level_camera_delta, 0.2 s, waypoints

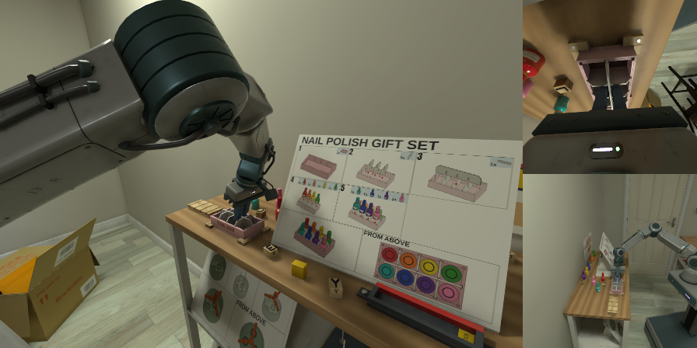R -79 299 623, -28 92 27, -69 0 -72, 10. Base. Camera 341, -2 27 96, 100 6 0

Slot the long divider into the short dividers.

R500500500500500500511
